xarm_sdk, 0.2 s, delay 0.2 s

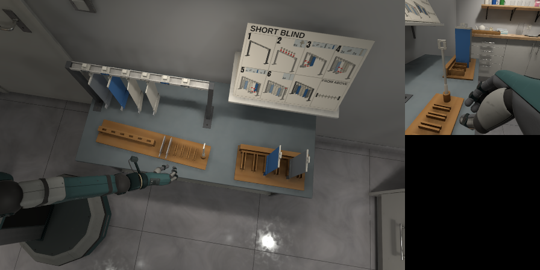R 715 352 132, 19 60 -78, 98 -21 7, 15, tips 15 32 125, 21 62 125, 4 62 126. Base. Camera 872 193 1316, -4 27 -96, 98 18 1
arm.set_servo_cartesian([715.5, 352.4, 132.3, 174.7, -38.5, 81.1])
arm.set_gripper_position(131)
arm.move_thumb(14.7, 32.2, 124.6)
arm.move_index(21.2, 62.2, 125.1)
arm.move_middle(3.8, 61.8, 125.6)
base.move(0.0, 0.0, 0.0)

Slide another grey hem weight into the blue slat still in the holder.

arm.set_servo_cartesian([676.8, 398.5, 90.0, 177.4, -33.3, 86.9])
arm.move_thumb(14.7, 32.3, 124.6)
arm.move_index(21.1, 62.2, 125.1)
arm.move_middle(3.8, 61.8, 125.7)
